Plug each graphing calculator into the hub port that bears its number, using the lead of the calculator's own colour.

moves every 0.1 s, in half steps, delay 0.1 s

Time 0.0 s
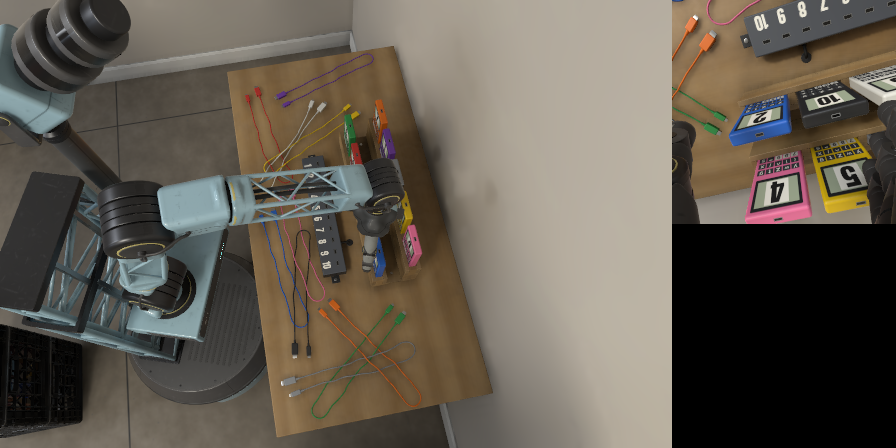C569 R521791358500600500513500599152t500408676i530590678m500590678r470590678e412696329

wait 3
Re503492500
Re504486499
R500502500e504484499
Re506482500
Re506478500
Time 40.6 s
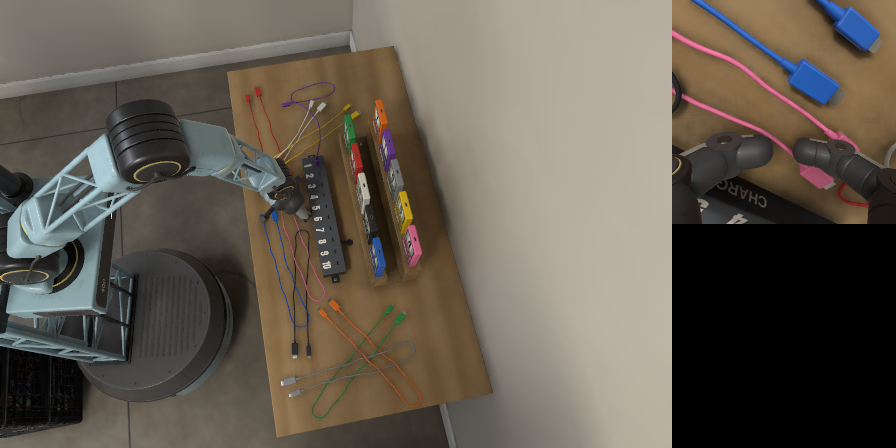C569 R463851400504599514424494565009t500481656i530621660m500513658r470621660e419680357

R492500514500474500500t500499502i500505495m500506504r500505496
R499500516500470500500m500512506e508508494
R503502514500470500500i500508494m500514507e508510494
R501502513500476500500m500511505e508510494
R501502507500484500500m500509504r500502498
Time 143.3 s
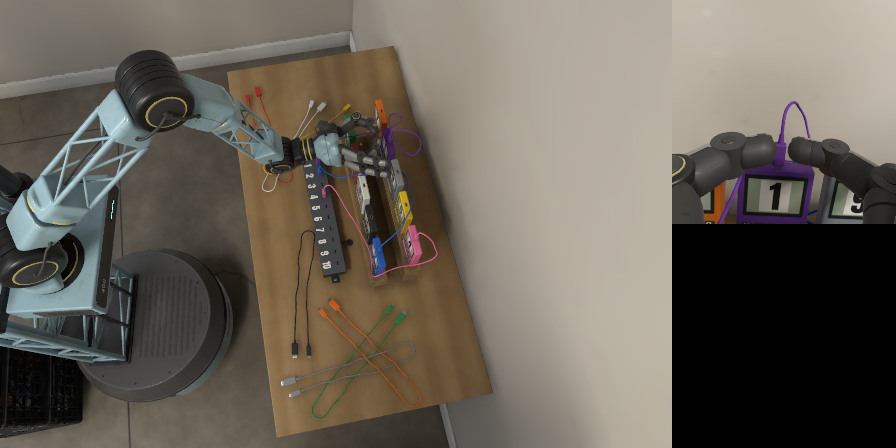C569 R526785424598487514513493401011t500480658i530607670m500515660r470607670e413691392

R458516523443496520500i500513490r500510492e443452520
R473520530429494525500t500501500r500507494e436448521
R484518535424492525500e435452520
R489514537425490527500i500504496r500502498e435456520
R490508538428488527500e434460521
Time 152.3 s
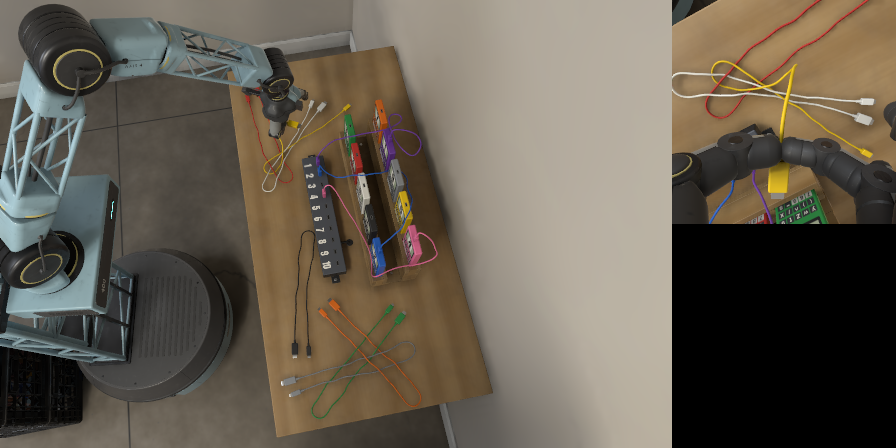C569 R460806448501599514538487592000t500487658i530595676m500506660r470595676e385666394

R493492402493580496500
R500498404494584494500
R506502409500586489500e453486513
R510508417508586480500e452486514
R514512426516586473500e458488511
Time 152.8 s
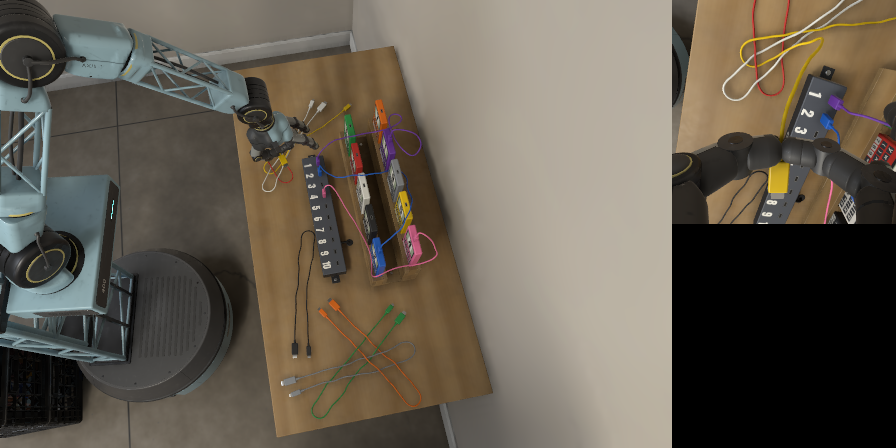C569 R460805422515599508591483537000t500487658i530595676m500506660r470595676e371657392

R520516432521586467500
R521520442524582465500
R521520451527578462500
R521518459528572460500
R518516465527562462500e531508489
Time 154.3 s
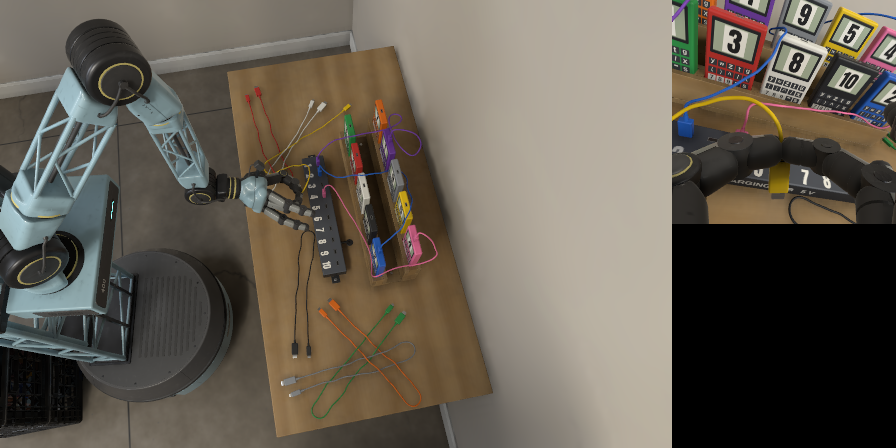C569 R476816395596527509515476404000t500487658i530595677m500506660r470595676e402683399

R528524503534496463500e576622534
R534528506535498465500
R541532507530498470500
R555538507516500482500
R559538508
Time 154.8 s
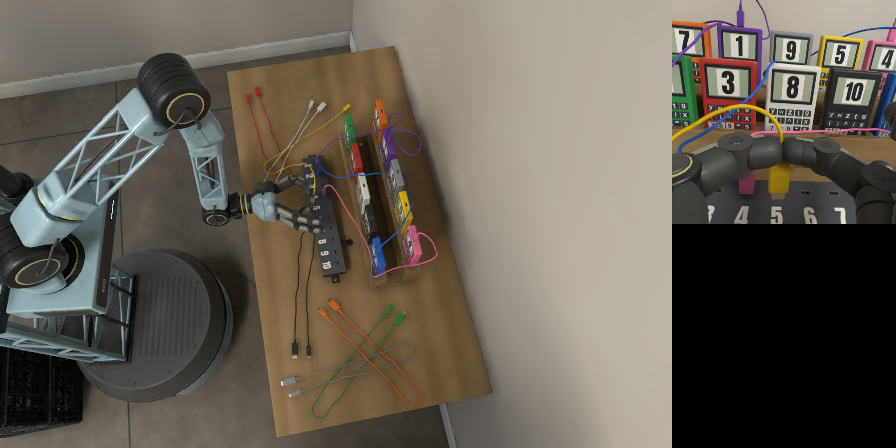C569 R486822396599497513513497401000t500487658i530595677m500506660r470595676e419710403

R548530508501500499500
R531520506
R514510503
hold
hold
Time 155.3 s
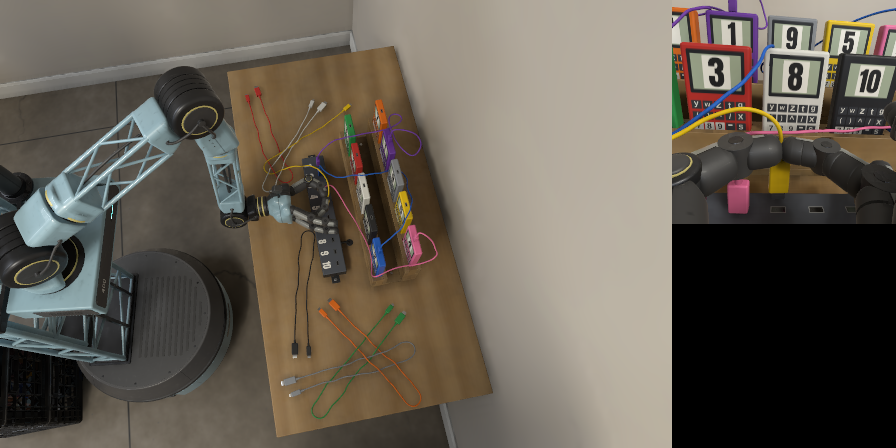C569 R493827398599496513513498401000t500487658i530595677m500506660r470595676e422715402

hold
R496508499
R493516496e501516510
R497514497
R503508500
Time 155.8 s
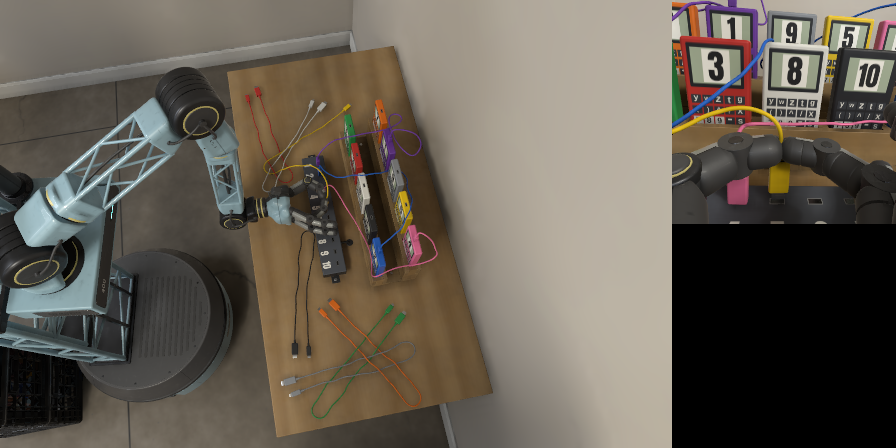C569 R492829397599496513513498401000t500487658i530595677m500506660r470595676e422717403

R506506500
R504508501
R503508500
R501508499
hold
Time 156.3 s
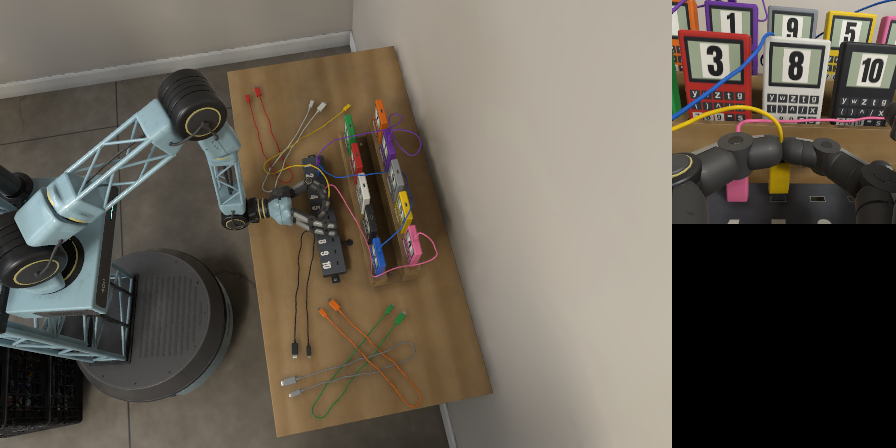C569 R493830397599496513513498401000t500487658i530595677m500506660r470595676e422719403

hold
hold
R499506499497494500500t500507496m500488493
R494508497497488500500t500508496m500487492
R493512496499488501500
R493518496500492500500
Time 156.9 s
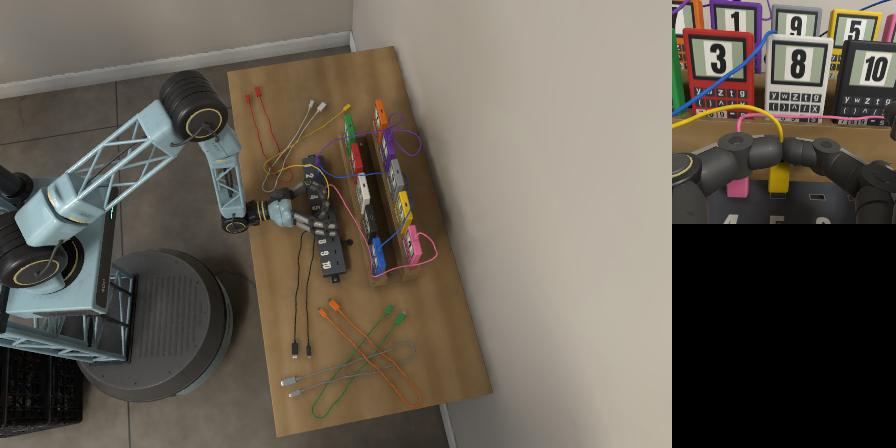C569 R493831397598496518518498402000t500487658i530595677m500506660r470595676e423720403

R496522499500496500500
R499524499
R499524499
R499526499
R499528499
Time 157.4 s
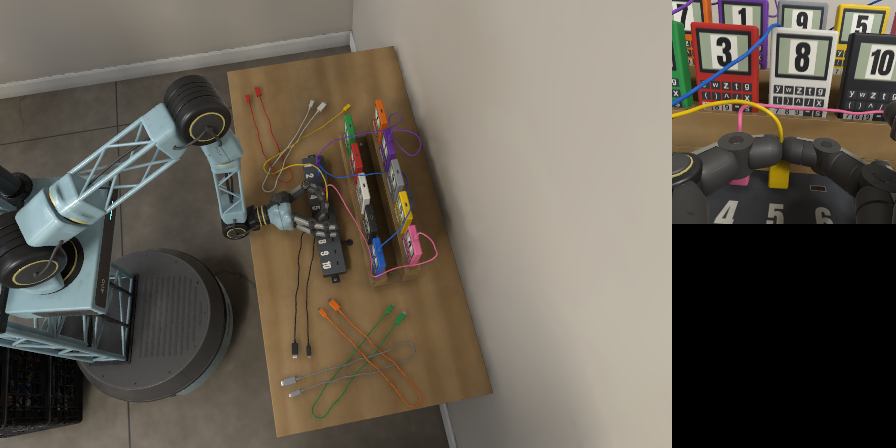C569 R492833397598496522522498402000t500487658i530595677m500507661r470595676e425723403

R499524499
R499514499
R500504500499500501500
R500502500
hold
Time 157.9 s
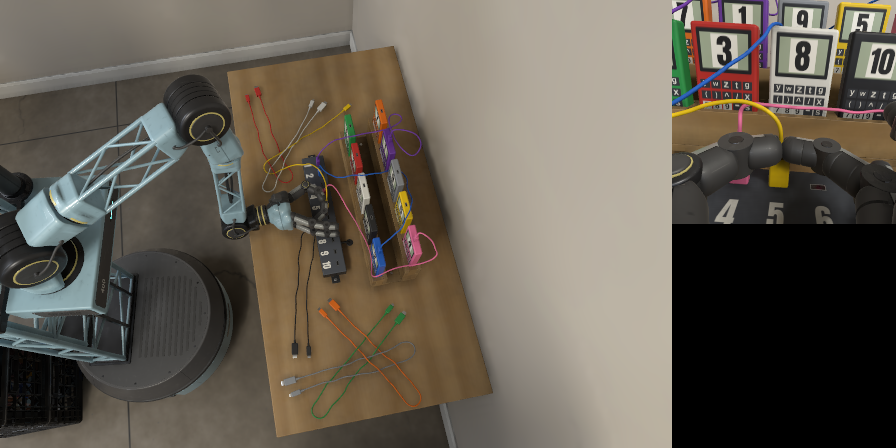C569 R492833397598497522522498402000t500487658i530595677m500507661r470595676e424722402

hold
R501498499i500503498m500488492r500502499
R500494497t500502497i500514492m500497496r500506497e494496506
R499492499t500495499i500524485m500508499r500518490
Rt500492500i500521487m500512500r500522487
R492498497i500514490m500512501r500517489
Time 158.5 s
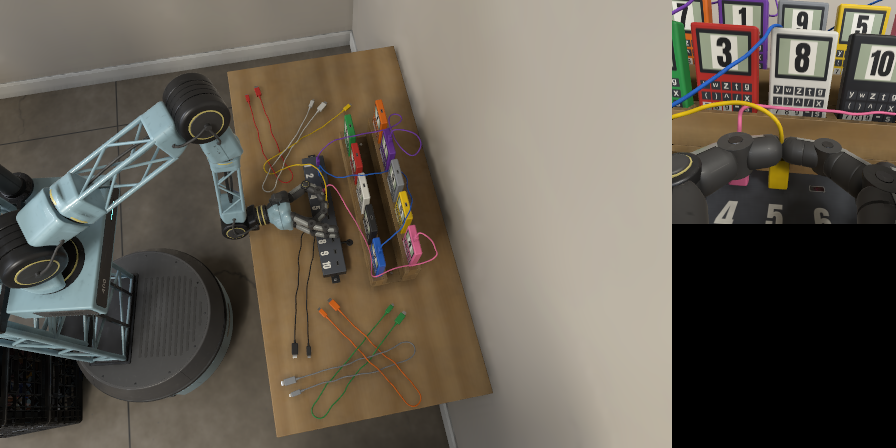C569 R492832397598496522522498402002t500485657i530612666m500510659r470607670e423721403

R484500496i500509493m500506501r500513490
R470498493t500498500m500502500r500508493
R456492490
R451484493
R453472501497498500500
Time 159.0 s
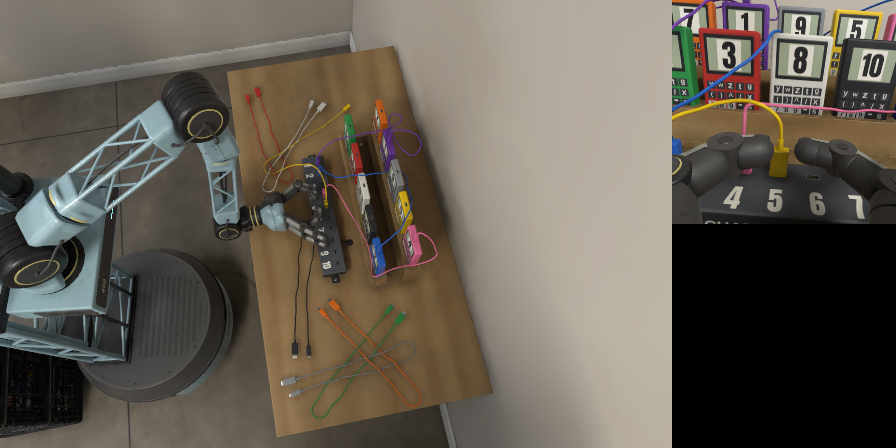C569 R486831395598497522522497402016t500479658i530624657m500519660r470623658e423721403

R466456517480496503500e456440524
R480444531460494506500e428406533
R492440540449492508500e411386527
R503444542443492511500
R510446547441492511500
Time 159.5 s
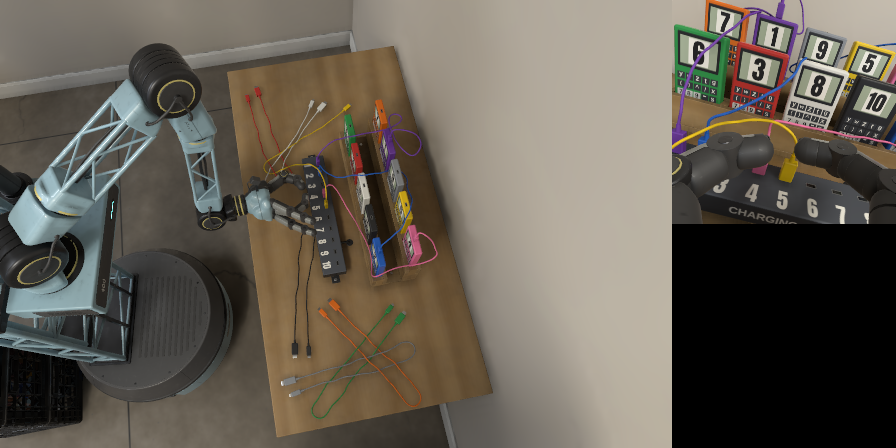C569 R478820401596507525526474407016t500479658i530624657m500519660r470624657e409702409

R513450552438492511500
R516452558435490514500
R518456561435488514500e395412492
R520460565436484516500e402432496
R520466571438480517500e412448500
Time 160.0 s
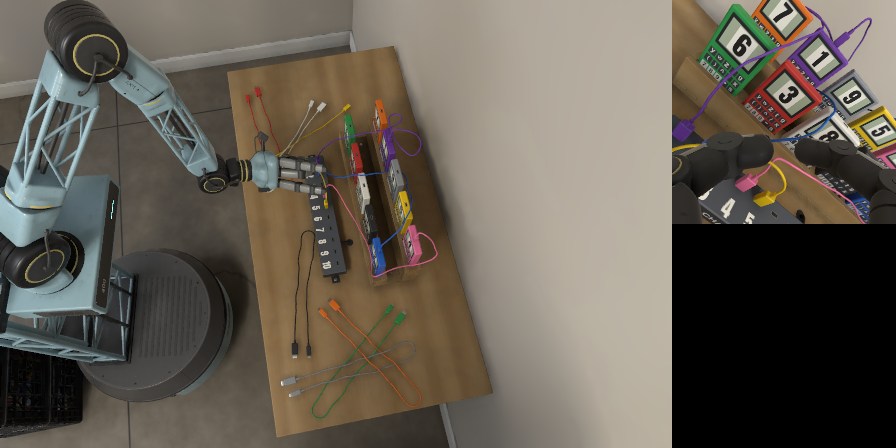C569 R482807416592532523539432439016t500479658i530624657m500519660r470624657e382675409

R521468575438476517500
R524470578438470517500
R525472585439462518500
R527476589442454518500
R528478588445448518500
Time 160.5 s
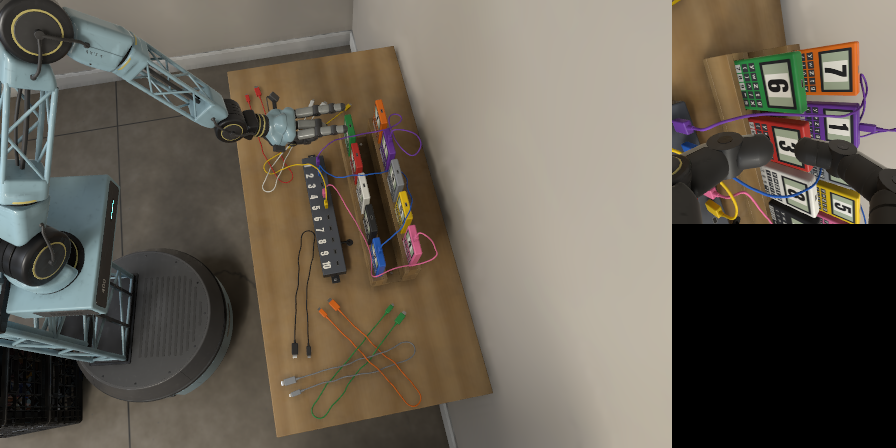C569 R488799437579559519560420497016t500479658i530624657m500519660r470624657e364667411

R525484579451446516500
R523490565456448513500
R520494557462448513500e568500458
R517498554467448513500e574506455
R516504552469446511500e581512453
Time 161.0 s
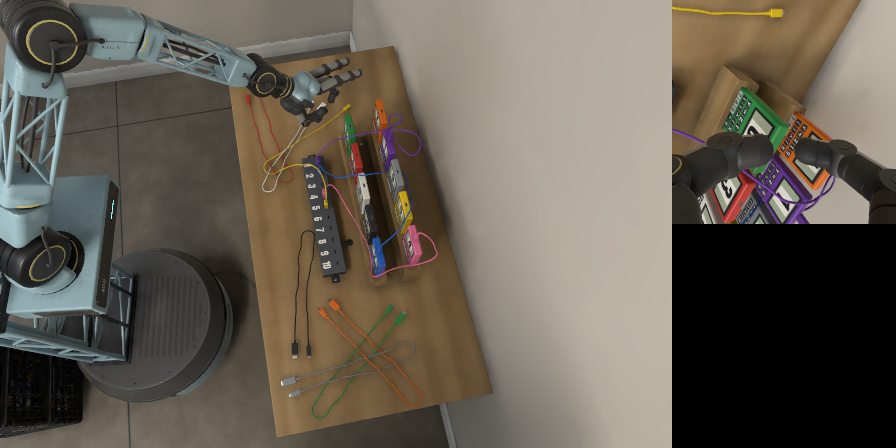C569 R494795457559578521555442560016t500479658i530624657m500519660r470624657e373667406

R517506548470446510500e581520456
R517510545473444510500e585528460
R516514547473440513500e588540466
R518520547473438513500e588554475
R517532548475434514500e588572486
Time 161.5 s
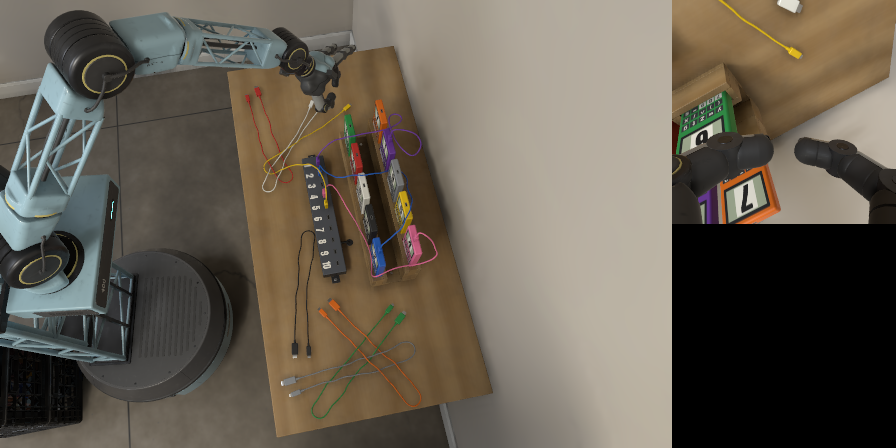C569 R498797470539589521518470594016t500479658i530624657m500519660r470624657e394674396

R517542548475430514500
R517554542477432514500e574598517
R516566538480440514500e554604540
R511578534484450513500e538606549
R508594531490464507500e533604544
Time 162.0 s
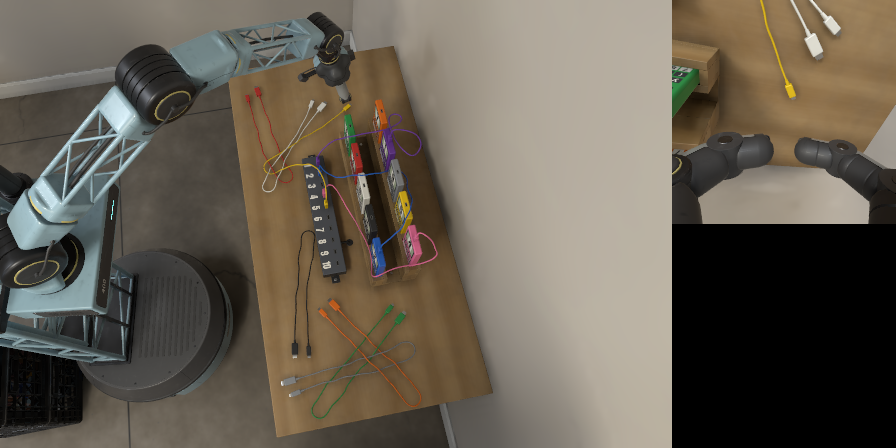C569 R502809482515598515461492592016t500479658i530624657m500519660r470624657e413698400

R507606521494478506500e528598531
R503598514497490503500
R501578507
R499556501501500499500
R500536500
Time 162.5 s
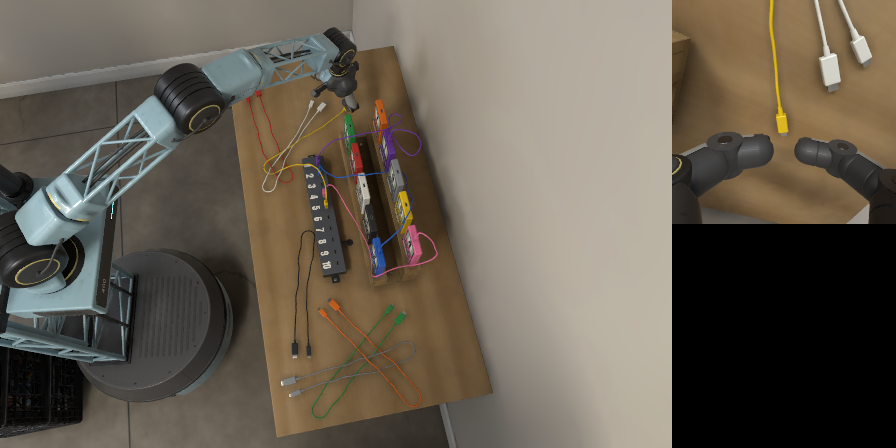C569 R504834488507599511444495583016t500479658i530624657m500519660r470624657e420721408

R500518500
R500504500501500499500
hold
hold
R500518500500498500500
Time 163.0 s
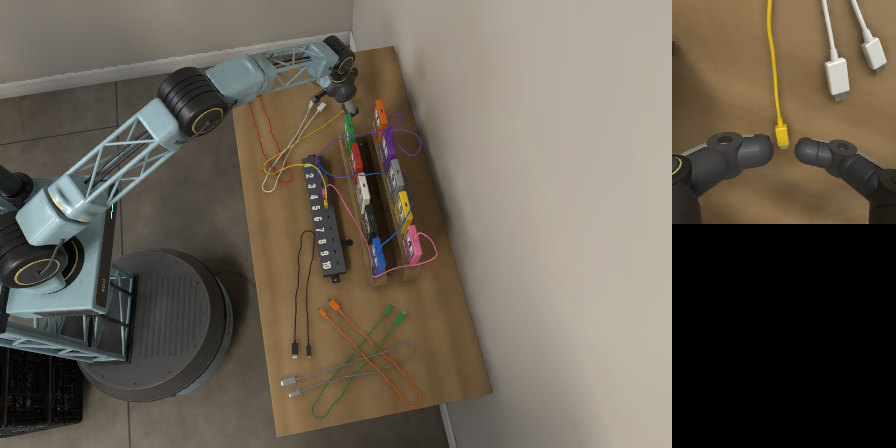C569 R504839488508599512444494582016t500479658i530624657m500519660r470624657e421724408

R499536501
R500544500
R500536500
R499524499
R499520499
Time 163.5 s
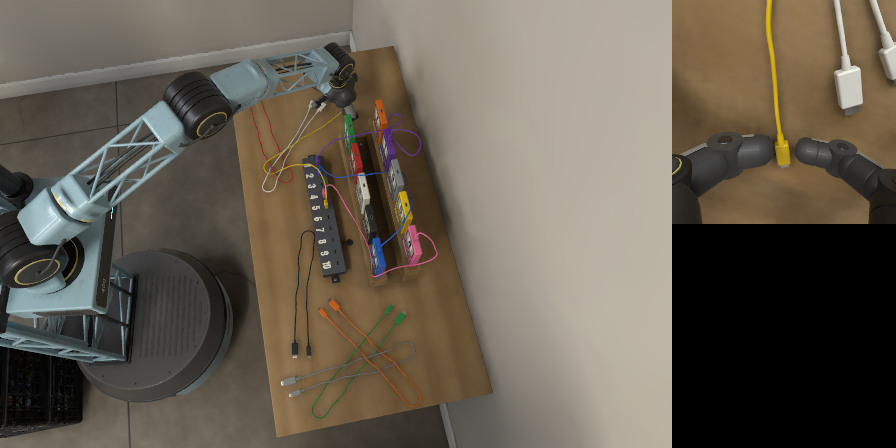C569 R504847488507599512443494582016t500479658i530624657m500519660r470624657e422729409

R500514500
R500508500
hold
hold
R497504500t500503501m500496500
R496504499t500505501m500495500
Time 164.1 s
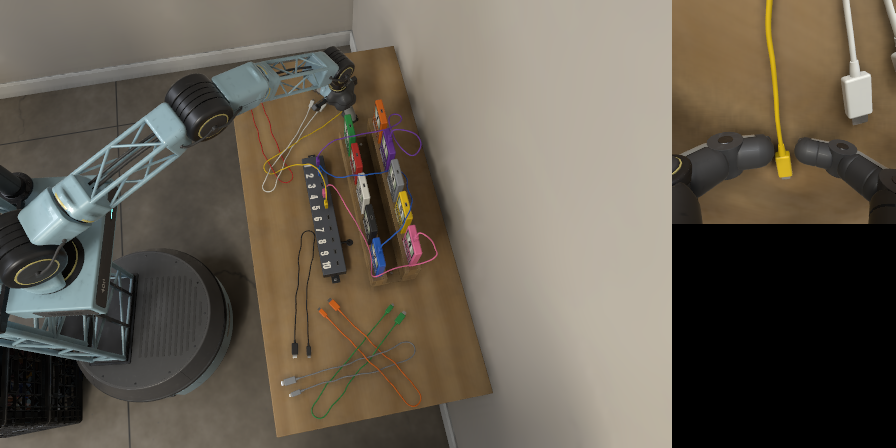C569 R504850488508599512443494582016t500480657i530624657m500519660r470624657e422731410

Rm500495500
Rt500504501m500495500
Rt500503501m500495500
Rt500503501m500495500
Rt500503501m500495500
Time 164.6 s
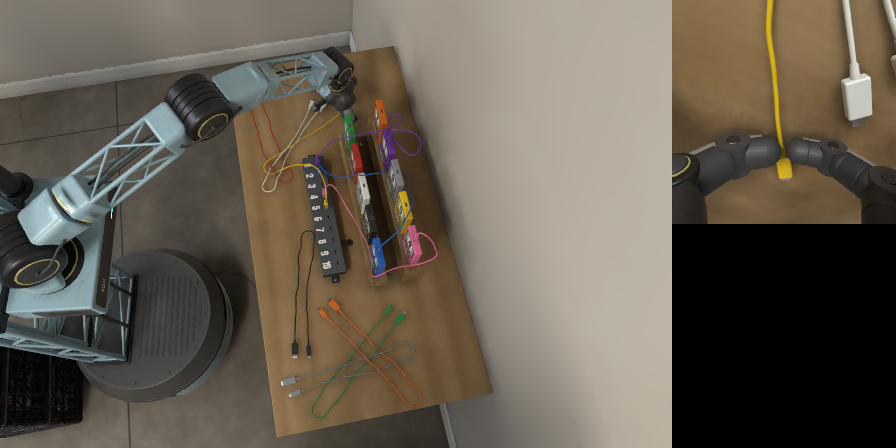C569 R504850488508599512443495582002t500486657i530624657m500511660r470624657e422730410

Rt500503501
Rt500499500m500498499
R497502500t500502499i500497502m500495497r500497503
R497496500501500501500i500494505m500494497r500496504
R500488500503498503500t500503499i500493506m500494497r500494505
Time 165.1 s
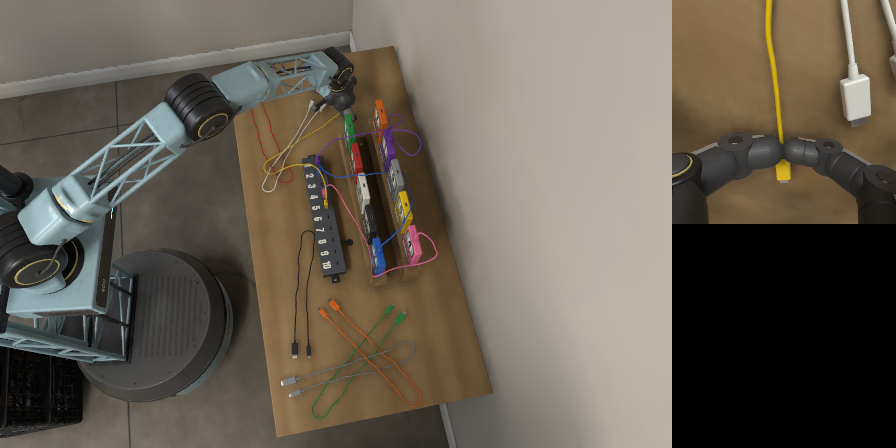C569 R503850488508599512443494582000t500487658i530622659m500508660r470623658e422730409

R501480499508498506500t500503498i500492506m500494496r500492506
R501476499511498508500i500492506m500495497r500492506
R501474499513498510500t500503499i500492506r500492506
R501476499511498508500t500502499i500492505m500496498r500492505
R500484497508500506500r500492505
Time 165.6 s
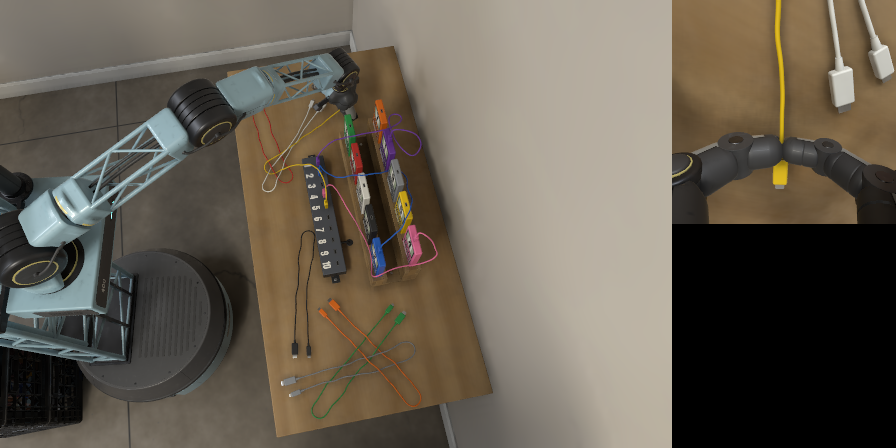C569 R503844488501598521442483580000t500487658i530610669m500507660r470611668e426727403

Ri500496502r500494504
Ri500498501
hold
R500494500
R494474500
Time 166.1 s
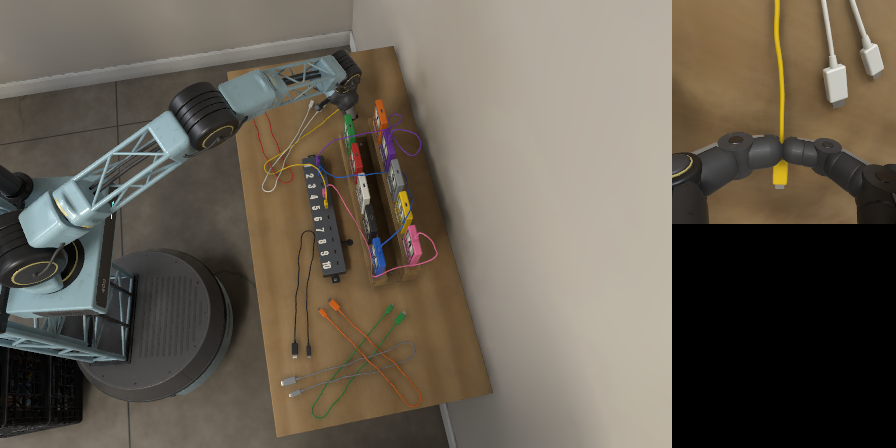C569 R503844488500597523443481580000t500487658i530605671m500507660r470605671e427727401

R486448497
R473416493500504500500
R460396489501512501500
R452398483503526503500
R449410477504538504500t500503498i500497502m500494497r500498501
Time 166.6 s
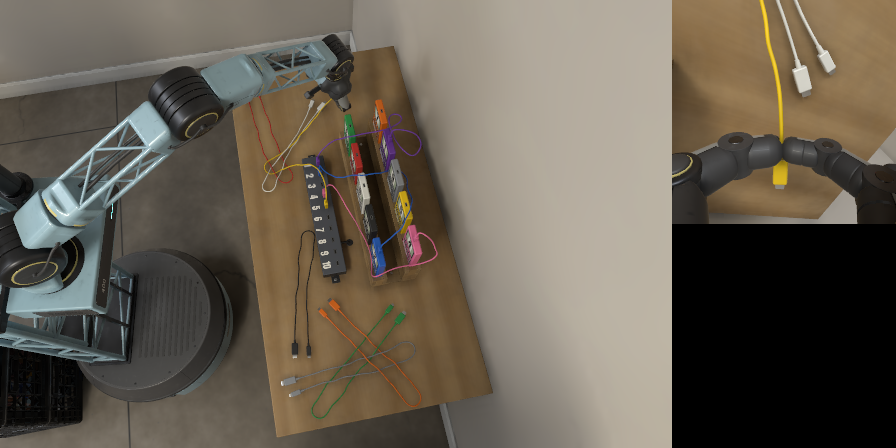C569 R496824486501597524448480583000t500487658i530605671m500507660r470605672e422710398

R443422475506548506500t500504498i500494503r500496502
R439430470506556506500i500493504m500493496r500495503
R436438465504562507500t500505497i500494503m500492495r500494503
R434444462506566508500i500495502m500491495
R436448456507570507500
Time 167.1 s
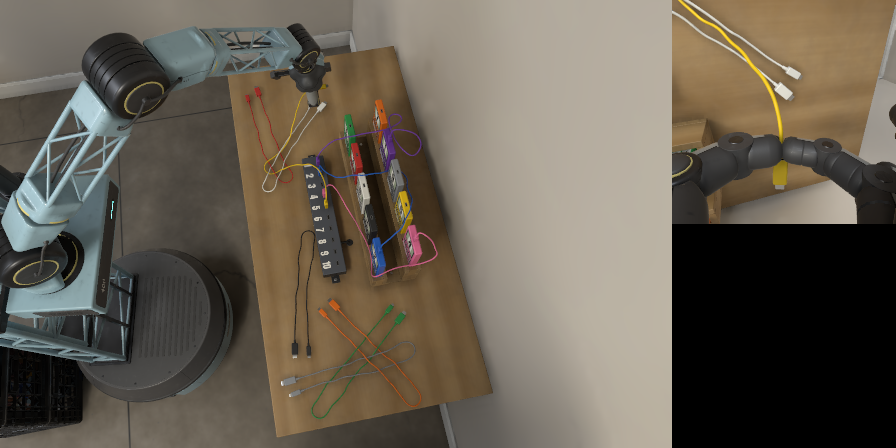C569 R481805478510596527497473596000t500487658i530598675m500507660r470599675e405681392

R442450451507572507500i500498501r500497501
R449452446506574508500
R458454441506578508500
R465454439507578504500
R470456436510574501500
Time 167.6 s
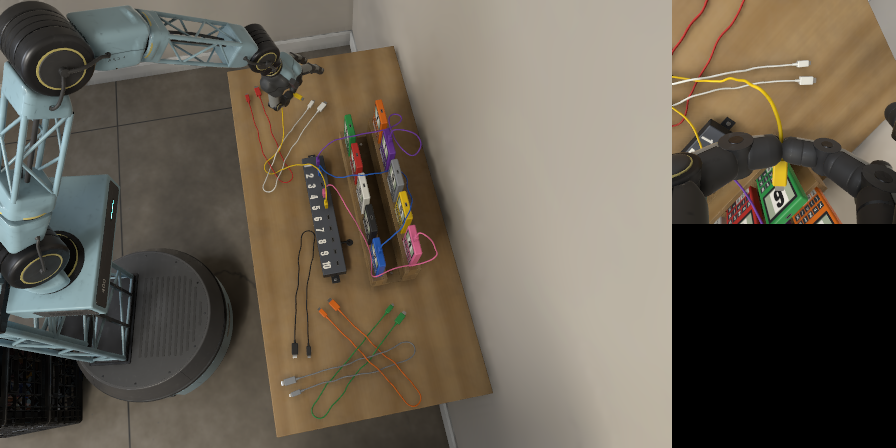C569 R467792464523594524561467572000t500487658i530595676m500507660r470595676e380660390

R477460438516568499500
R484466439521562493500
R487470442524558487500
R489470441533556484500
R492470435540556483500
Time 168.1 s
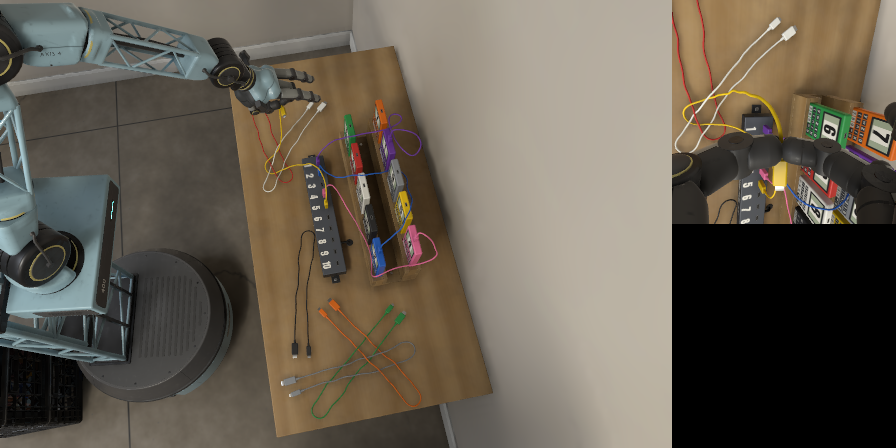C569 R462782447542588524587454516000t500487658i530595676m500507660r470595676e358649386

R499470431545554480500
R501472434547550479500
R506476435548544477500e490484453
R511478435551540477500e506490460
R516480436551536477500
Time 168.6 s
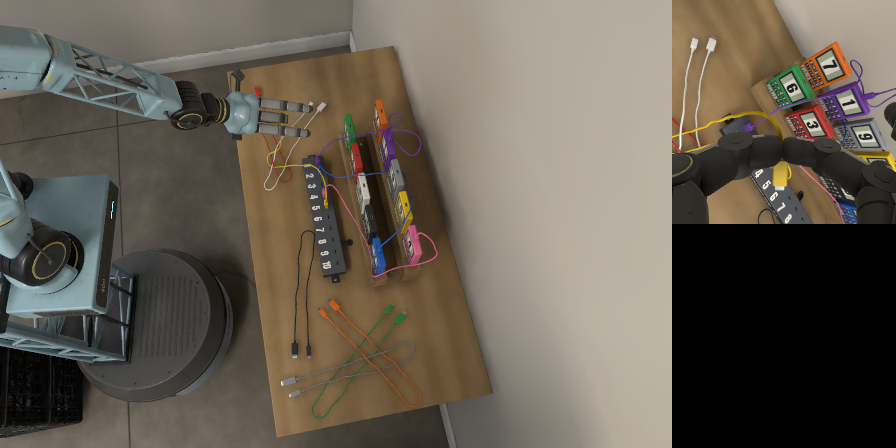C569 R462774429570564531570446454000t500487658i530595676m500507660r470595676e347642374

R518480439552532476500
R525482438554530475500
R531482435552526473500
R538484434549524470500
R544484431549522467500
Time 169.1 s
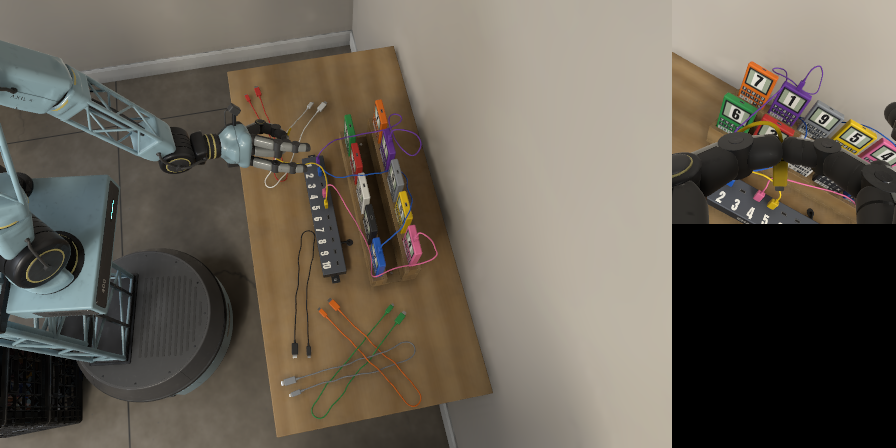C569 R470767409592525530537468413000t500487658i530595676m500507660r470595676e359645374

R554484426547520467500e591554559
R561484422542518469500e593560554
R561486428533516473500
R557490438524514479500
R544492453516510484500
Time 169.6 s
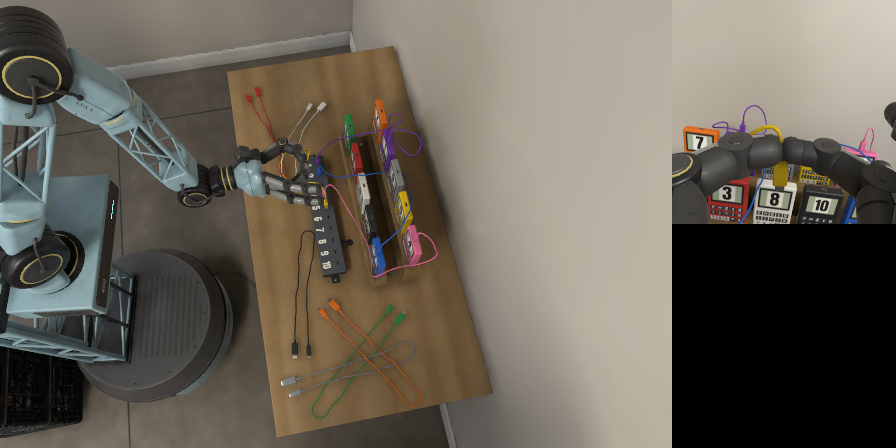C569 R483762391598494520519492402000t500487658i530595676m500507660r470595676e377655383

R531494466510506490500
R517498483506504494500
R507500493t500504498i500499500m500494496r500499500
Rt500503499i500501500m500496498r500501500
Ri500505498r500505498
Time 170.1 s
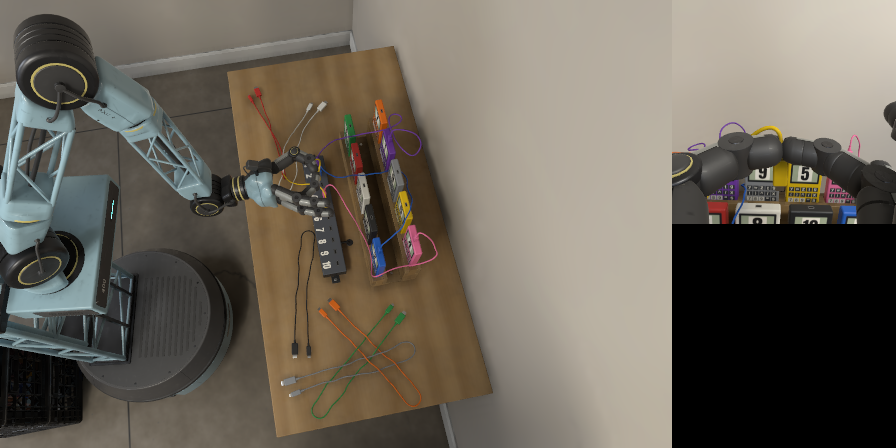C569 R489761385598487515515498401000t500487658i530594676m500507660r470594676e385660384

Ri500507497r500507497
Ri500506497r500506497
Ri500506497r500506497
Ri500506497r500506497
Ri500506496r500506496
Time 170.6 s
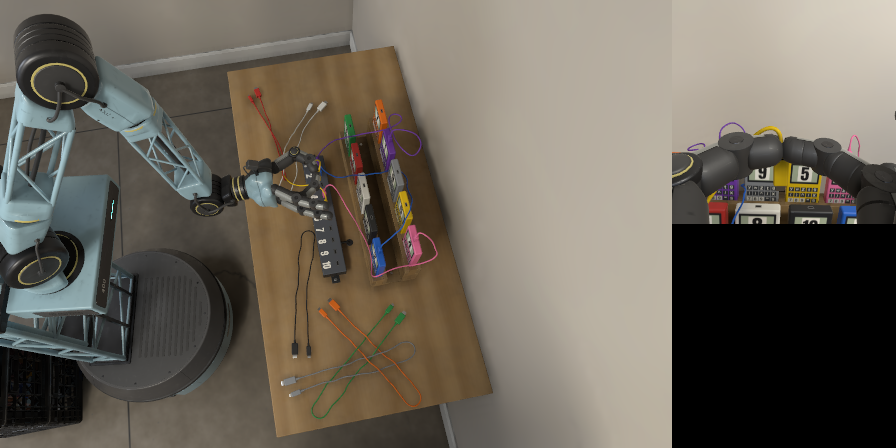C569 R489761385598487515515498401000t500487658i530603672m500507660r470603672e385661384

Ri500506496r500506496
Ri500506496r500506496
Ri500506496r500506496
Ri500506496r500506496
Ri500506496r500506496
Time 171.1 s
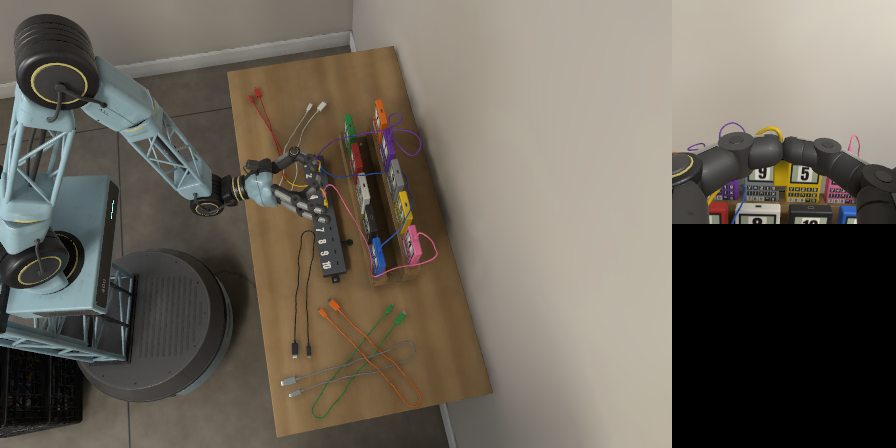C569 R489761385598487515515498401000t500487658i530612667m500507660r470612667e385661384

hold
hold
R523498494
R551498489
R582500480500502500500e530518496
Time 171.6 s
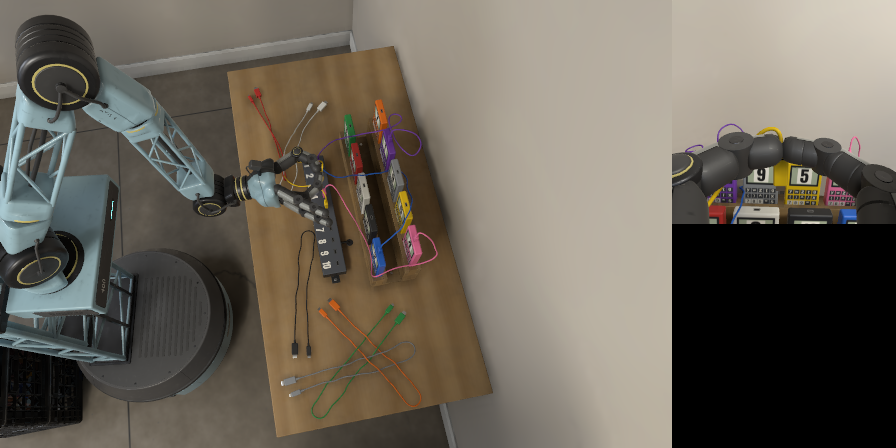C569 R492760384598487515515498401000t500487658i530618663m500507660r470618663e386661384

R603498476e537524497
R613500477500502500500e544528496
R615502482499504501500e547532496
R615508487e549538499
R613514494501500501500e554546500
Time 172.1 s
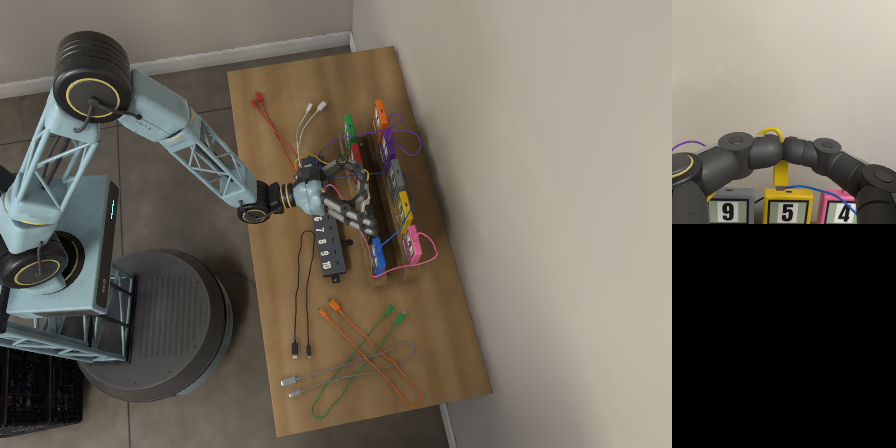C569 R521761378598486513513497401000t500487658i530618663m500507660r470618663e397668382

R605536497501498501500e564560501
R591558500500496500500e568572506
R565568500e561572510
R540568500e548562508
R518554499e533546507
